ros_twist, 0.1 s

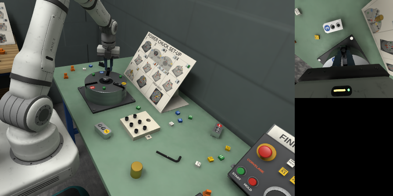R 498 300 966, 1 0 -100, 82 -57 0, 16. Base. Camera 29 -556 1474, 55 60 -58, 79 -61 12

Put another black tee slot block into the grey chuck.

twist: {linear: {x: -0.058, y: -0.088, z: 0.000}, angular: {x: 0.00, y: 0.00, z: 0.00}}
gripper: {position: 0.000}
cmd_vel: {linear: {x: 0.000, y: 0.000}, angular: {z: 0.00}}
